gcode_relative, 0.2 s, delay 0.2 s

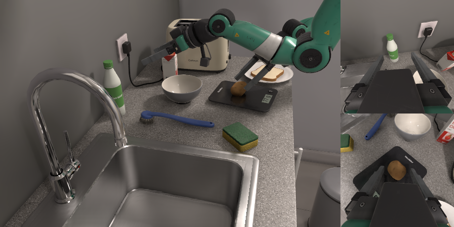R 270 -30 62, 62 36 -69, 50 -86 0, 75. L 535 159 222, 88 -7 -47, -7 -100 0, 80. Base. Camera 193 983 577, 28 -79 -54, -95 -30 -6

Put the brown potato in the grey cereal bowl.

T1 G91 G1 X-0.3 Y0.5 Z-1.4 A0.3 B-0.3 C0.0 S69.0
